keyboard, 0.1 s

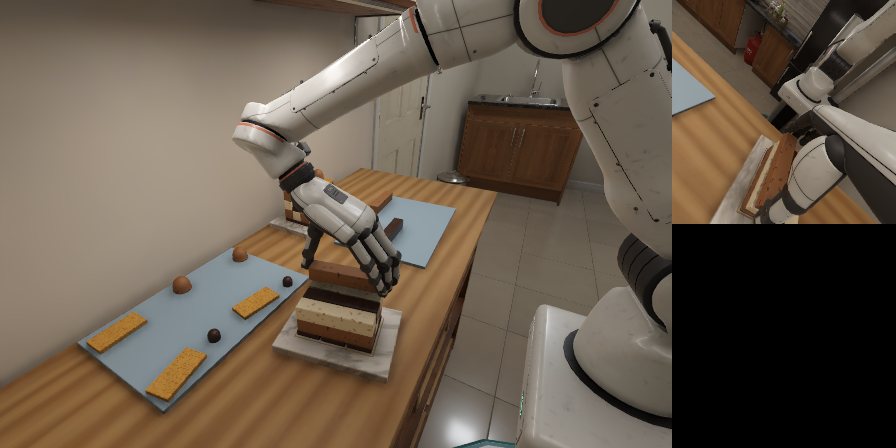R 21 377 519, 2 100 1, 94 -1 -33, 136, tips 22 -19 174, 30 148 176, 6 146 178, -18 142 173, -39 143 148. Base. Camera 509, 0 47 88, 100 1 0

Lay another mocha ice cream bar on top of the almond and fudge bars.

> f4 x7
